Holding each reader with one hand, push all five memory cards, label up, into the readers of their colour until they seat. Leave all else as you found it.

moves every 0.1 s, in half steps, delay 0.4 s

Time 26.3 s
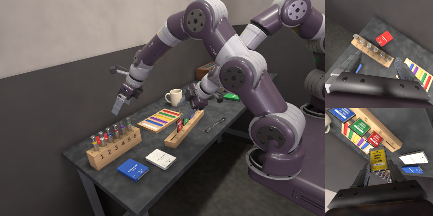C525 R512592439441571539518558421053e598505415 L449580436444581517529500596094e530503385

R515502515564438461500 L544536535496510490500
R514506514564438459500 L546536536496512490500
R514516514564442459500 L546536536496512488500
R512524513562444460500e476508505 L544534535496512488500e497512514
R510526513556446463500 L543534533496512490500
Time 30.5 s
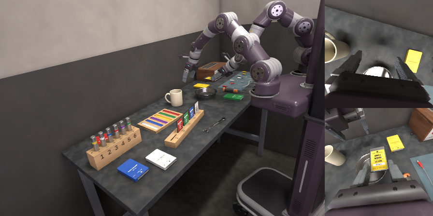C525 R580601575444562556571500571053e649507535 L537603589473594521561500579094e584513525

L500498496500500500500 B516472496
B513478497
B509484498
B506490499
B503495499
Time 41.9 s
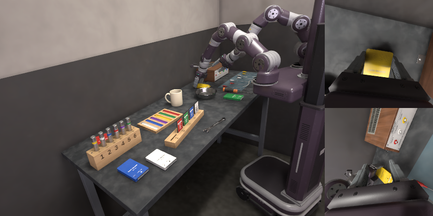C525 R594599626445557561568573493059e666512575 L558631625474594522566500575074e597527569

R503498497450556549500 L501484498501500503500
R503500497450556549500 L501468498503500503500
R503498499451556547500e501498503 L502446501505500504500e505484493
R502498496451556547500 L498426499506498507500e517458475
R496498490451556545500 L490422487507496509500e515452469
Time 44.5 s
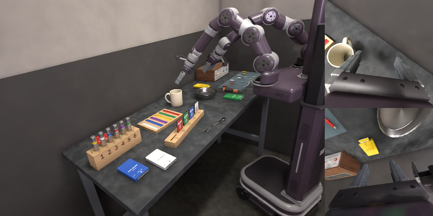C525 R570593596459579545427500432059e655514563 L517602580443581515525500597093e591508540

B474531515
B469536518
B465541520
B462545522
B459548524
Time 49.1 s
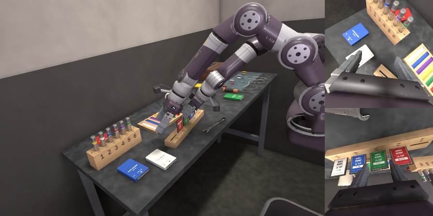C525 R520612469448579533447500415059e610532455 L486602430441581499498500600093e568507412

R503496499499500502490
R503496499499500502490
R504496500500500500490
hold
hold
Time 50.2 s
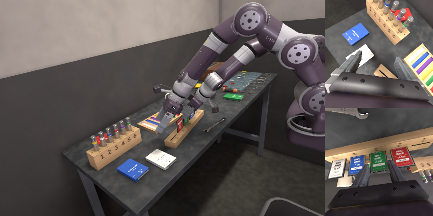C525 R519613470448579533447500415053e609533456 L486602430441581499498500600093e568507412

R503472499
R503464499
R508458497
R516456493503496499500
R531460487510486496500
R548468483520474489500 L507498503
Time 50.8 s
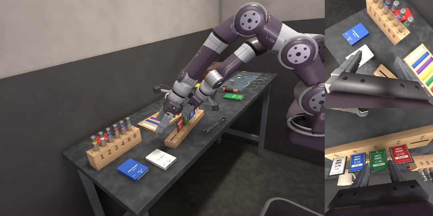C525 R519609470448579533447500415053e610531456 L486602430441581499498500600093e568507412

R562480491535456482500 L517498518501504498500
R569494507549440477500 L527498535499508497500
R571504521554432473500 L544498557500514496500
R572510530556432469500 L557498577500518494500
R571512533559432468500 L567498590499520491500
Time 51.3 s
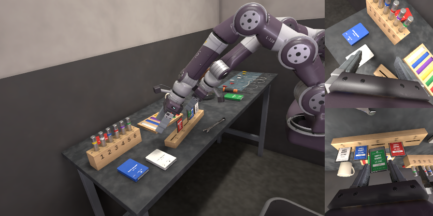C525 R525599467447578533457509410053e617521454 L486602430442581499498500600093e568507412

R571514533561432467500 L573496597499520491500
R571514533561434467500 L577498601499522491500
R571512533559436466500 L579498604499522491500
R571512533560436464500 L579496604499522491500
R571514533562436465500 L579496604499522491500
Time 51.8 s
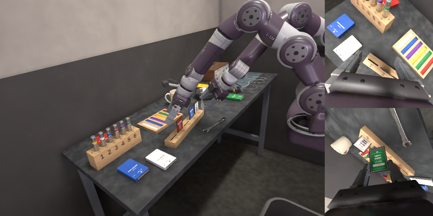C525 R543600472443574537523557421053e628511456 L498602448446584506511500599093e574505418

R567516532562438465500 L577496603499522491500
R565520531563440463500e503498510 L577496601497522490500e514506523
R561528530564440461500 L576498598497522490500
R556534527563442463500 L573500595497520492500
R553536524558448465500 L568502588497522492500
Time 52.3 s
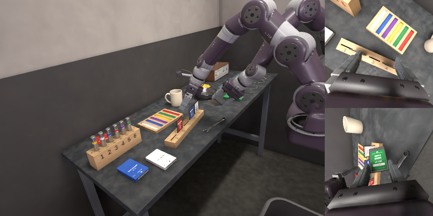C525 R562604481441569542574567494053e636507459 L519601476455588514531501595093e582505429

R547534522550456469500 L562504582499522493500
R535526514535470478500 L555508570499520493500
R524516510520484489500 L547506558499518493500
R514506503 L535504542498514495500
R504500500 L522502526499508497500
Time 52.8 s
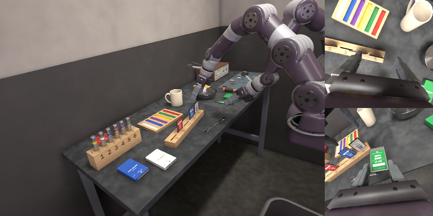C525 R578612489438563547572521566053e635510462 L538601503465592519549501587093e588510441

L510500513501504498500
hold
hold
hold
hold
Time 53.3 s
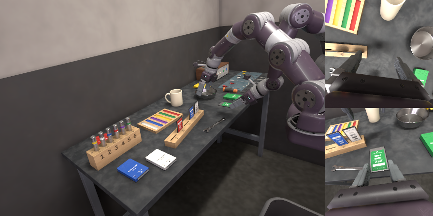C525 R584616492438562548562501579053e633513463 L549603517472594520561501579093e590516449

R501498498
R499498497 L499498497
hold
hold
hold
B500497500
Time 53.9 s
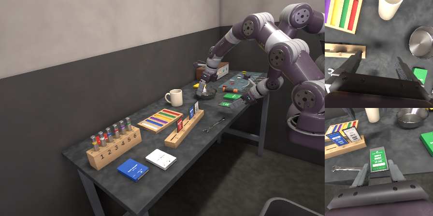C525 R584616492438562548562501579053e633513463 L549603517473594521562500579093e590516449

B498488500
B496476500
B495463500
R509498504 B494453499
B492446499
B491441500
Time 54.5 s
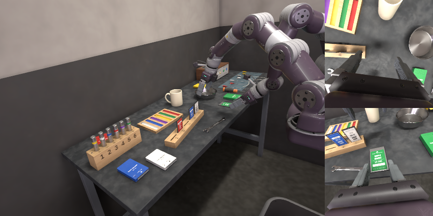C525 R584616493438562549562500579053e635513464 L550604518473594521562500579093e592516450

B491440500
B492441499
B492445499
B493452500
B495461500
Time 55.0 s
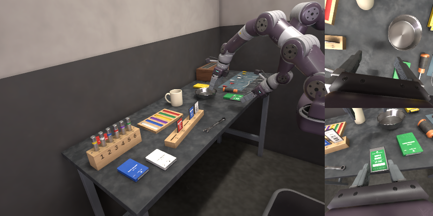C525 R606616510438562548562501578053e656513481 L572603536473594521562500579093e613516467

R498498495503500499500 B496473499
B498486499
hold
hold
hold
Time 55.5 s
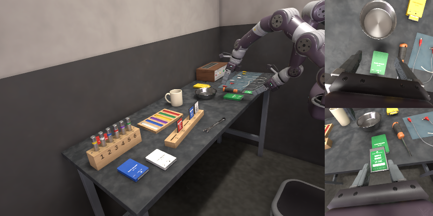C525 R629616529438562548562501578053e678513499 L595603554473594521562500579093e635516485

hold
hold
hold
hold
hold
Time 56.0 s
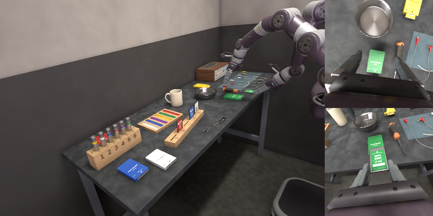C525 R631616530438562549562500578053e681513501 L597603556473594521562500579093e638516487

R501502498 L502512496
R502506496 L502528496
R500514496e498516499 L502548494e496512505
R500518496e496520498 L500566494e491528518
R500520496497500501500e494520500 L500572494500502500500e493522512
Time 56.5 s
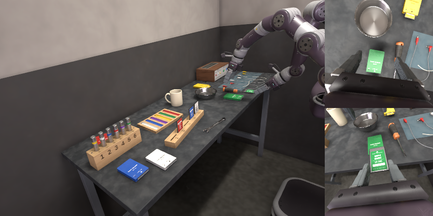C525 R631616530438561549562500578053e681513501 L597603556473594521562500579093e638516487

R498520495e492520499 L501570492e488534519
R498520495e492522499 L500562494e494522508
R498518495e494520498 L502552496e491532516
R500514494e496516498 L501534498e493524512
R502510496e501512498 L501522498e495516507
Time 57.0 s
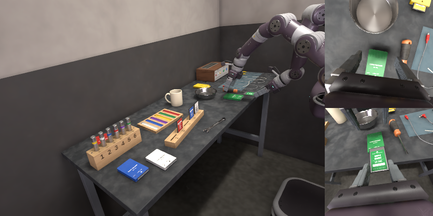C525 R631621530438562549562501578053e679517501 L597618555473594521562500578093e636522491

Le497508503
R503500499 L503502499
hold
L501498498500500500460
R501498498 L501498498500500500460
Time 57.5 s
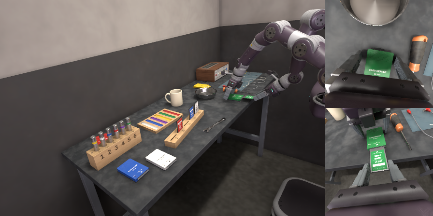C525 R630626529438562549562501578053e678522500 L597631554473594521562500578093e634529495

L501498498500500500460
L501498498500500500490
L503498499500500500490
L503504499500500500490
L501508498
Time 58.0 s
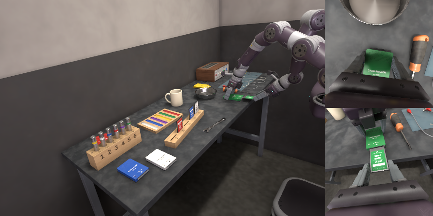C525 R630626529438562548562501578053e678522500 L597631554473594521562500578071e634529495

L501510498
hold
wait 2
R498508504
R496516509499498502500
R494514508e502516512 Le499504502
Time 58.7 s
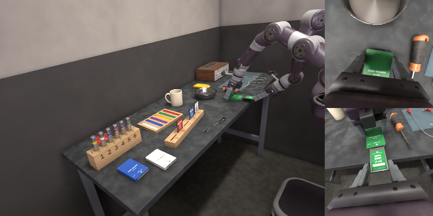C525 R631626529438562548562501578053e678522500 L597631554473594521563500578071e634530495

R495508507e505510509
R492502508e506504507 Le498506504
R487498510e505502509
R483498515e507502509 Le499504502
R477498519
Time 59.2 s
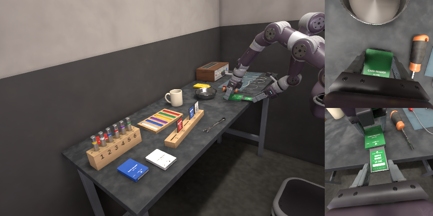C525 R629629530437561548562502579053e677525502 L597631554473594521563500578071e634530495

R471498523
R470498525
R470498525
R469500524
R479498515
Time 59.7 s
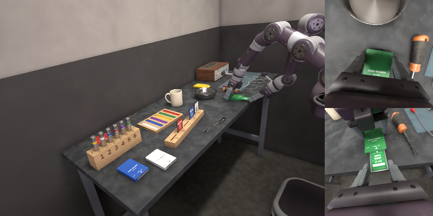C525 R624629534437562547561502579053e678526504 L597631554473594521563500578071e634530495

R485500511
hold
hold
hold
hold
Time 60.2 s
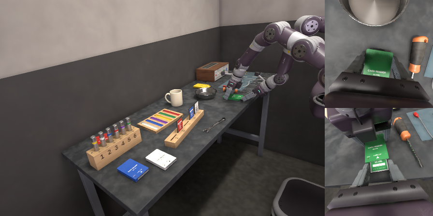C525 R617629540437562548562502579053e676528508 L597631555473594522563500578071e634530495

R500498500500500500510
R500498500500500500508
hold
hold
R507500494
R516500487503500499500
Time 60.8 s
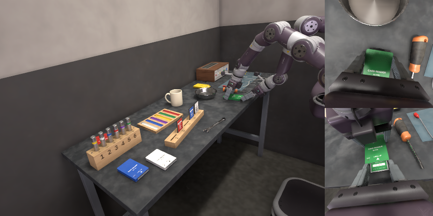C525 R617629540437562548562502579063e676528508 L597631555473594522563500578071e634530495

R519500484
R519502486
R513502488
R507500494
hold
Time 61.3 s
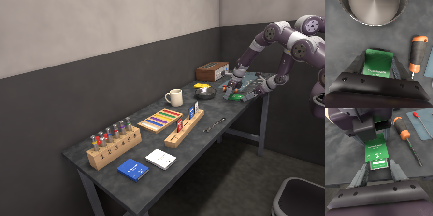C525 R619629538437561548562501579061e676528507 L597631555473594522563500578071e634529495

R500498500500500500475
hold
hold
hold
hold
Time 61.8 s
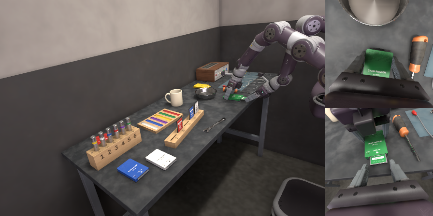C525 R621629537438561548562501579061e677528506 L597631555473594522563500578071e634530495

R496500505
R487500510
R485500511
R484500513
R478502517
R475504520
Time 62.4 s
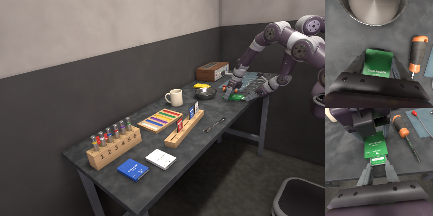C525 R620630538438561548562501579036e676528506 L597631555473594522563500578071e634530495

R475506520
R475506520
R476508516
R481508514
R497504503 L511508489
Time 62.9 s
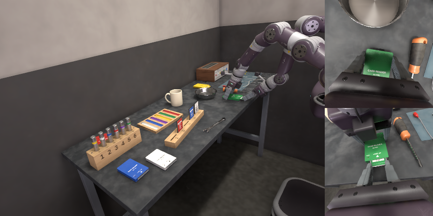C525 R618629539438562548561500579036e676528508 L596631555472593523562500578071e633530496

R513500488502500501523 L511504489495500496523
R527496476 L511502489
R533488472 L507496494
R526486478
R516490487
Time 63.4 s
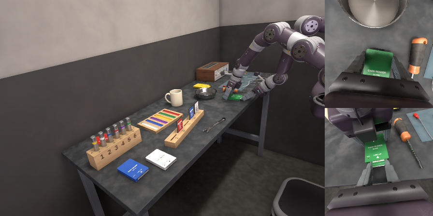C525 R617629540438562548562501579036e676528508 L596631555473594522562500578071e633530496

R507494494 L500498500
hold
hold
hold
R501488498499502502500 L501486498502500501500
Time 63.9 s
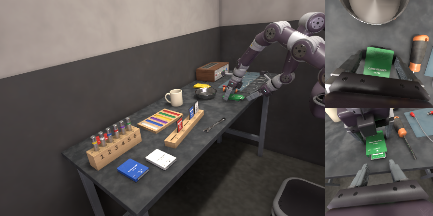C525 R624627535438562548562500579059e679525504 L597631554473594521562500578094e634529495

R498476499493506506500 L501468498503500503500
R494458498482516512500 L501444498506500507500
R491442496468528519500 L499426497508500508500
R489432495454540529500 L486422488505498509500
R487426499444552536500 L468432472505492509500
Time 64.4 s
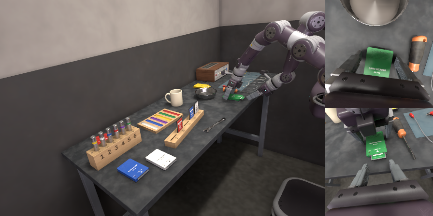C525 R623625535438562548562502578059e679524504 L597629554473594522562500578094e634528495

R484428498440558536500 L443452449506486507500
R478436495438558535500 L419470428506480507500
R467450495440560536500 L404480413503478508500
R458462496440562536500 L400482407503476508500
R450474495441562534500 L399484404503474508500
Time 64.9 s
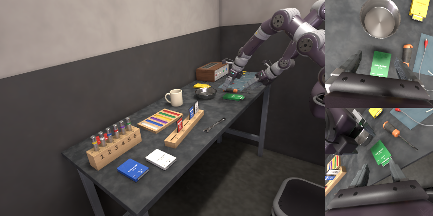C525 R620608534439565546579545541059e690512504 L592611550465590527559499581094e637516487

R448482496441564534500 L399484404503476510500
R446484495441564534500 L401484410503476510500
R447482493441564532500 L409486415501476509500
R448484496442566530500 L420484426501480509500
R448484496444566531500 L433486438501484509500
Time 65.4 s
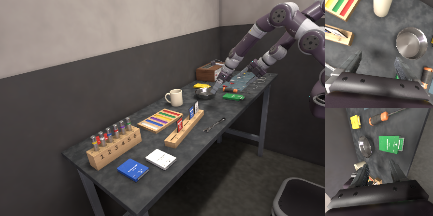C525 R609597533442571541558571460059e692507504 L565606526454586522541499591094e628510474

R450486495445568529500 L454490455501488509500
R452490495446568527500 L472492473500492506500
R458496496453560524500 L486494488
R467500497461548521500
R479500498475532514500
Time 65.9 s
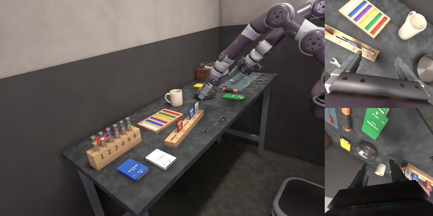C525 R593593532446576536494540408059e682508505 L543603505445582514524499597094e619510465

R490500498486518507500
R496498498
hold
hold
hold
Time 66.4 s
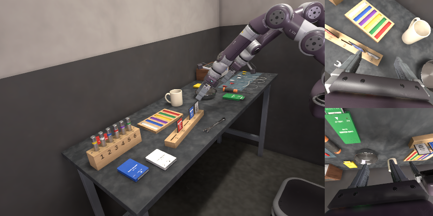C525 R583593531449579533448501415059e674513505 L540602503443581512521500598094e618511464

hold
L504498500
R506498502 L506498500
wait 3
B500501500
B500507500
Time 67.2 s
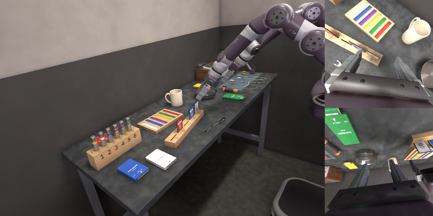C525 R583593531448579533447500415059e674514506 L540602503443581512521500598094e618511464

B499520500
B497534500
B497545501
B496554501
B496558501
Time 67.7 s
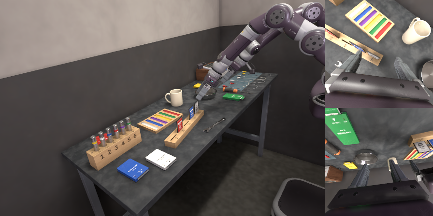C525 R582593530448579532447500415059e673514505 L540602502443581512521501598094e617511463

B496558501
B496555501
B497549500
B498539500
B498526501
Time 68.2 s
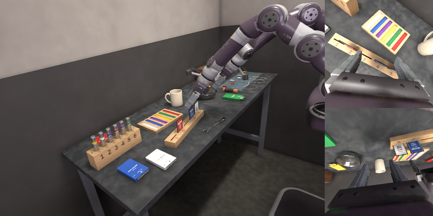C525 R564593507448579532447500415059e657514485 L521602479443581512521500598094e601511443

B499512501
R509496504499500502500
hold
hold
R498500495 L498500495
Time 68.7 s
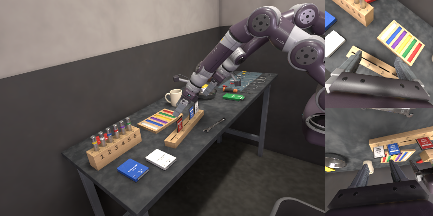C525 R549593490448579533447500415059e641514466 L507603462443581512521500598094e586511424

hold
hold
hold
R496506505
R485518509 L503498499
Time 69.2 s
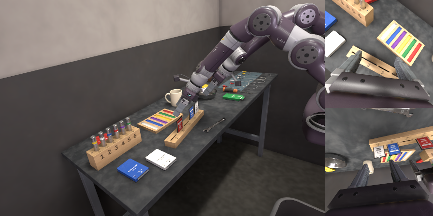C525 R550593491448579532447500415059e641514466 L507602462443581512521500598094e585511424

R475532514500498500500
R472538515500496500500
R482532512
R493520506
R499508502
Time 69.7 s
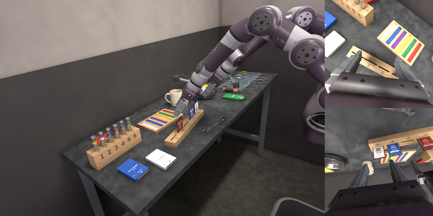C525 R547596492448579532447500415059e639516466 L507602462443581512521500598094e585511424

R502502501
hold
hold
hold
R493514506
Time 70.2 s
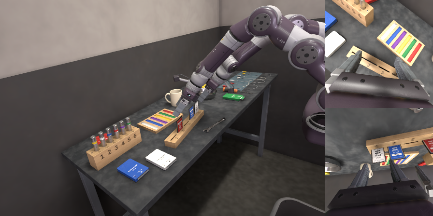C525 R543603494448579531449500414059e633522468 L507602462443581512521500598094e585511424

R484530513
R481534514501500503500
R481530514
R487524512
R492518508
R496508505
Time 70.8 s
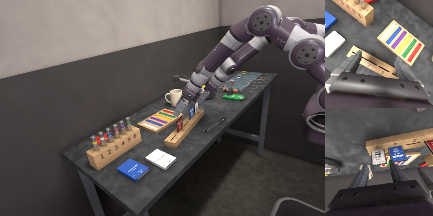C525 R541606496448579531449500414059e631526469 L507602462443581512521500598094e585511424

R498502504500500500460
R502500501500500500460
R503498499500500500490
R503498499500500500490
R504498500500500500490
